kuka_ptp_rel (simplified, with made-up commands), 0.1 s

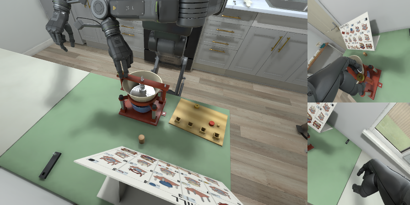R joints 98 88 -87 125 71 -67 41, 413 -373 231, 0 0 -100, 100 -1 0, 16, tips 15 25 124, 15 69 125, 7 44 74, -10 40 66, -21 39 60. L joints 100 -10 -97 77 72 -110 133, 463 -84 202, 0 0 -100, -64 -77 0, 34, tips 15 -22 124, 24 -71 125, 6 -72 125, -10 -40 66, -21 -39 59. Torso joints 272. Base. Camera 866 191 562, -62 -19 -76, -32 95 3

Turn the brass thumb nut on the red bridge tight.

R: GRIP(16.1)
L: GRIP(21.0)
L: SET_thumb({thumb_x 0.0, thumb_y -6.0, thumb_z 0.0})
L: SET_middle({middle_x 0.0, middle_y 6.0, middle_z 0.0})
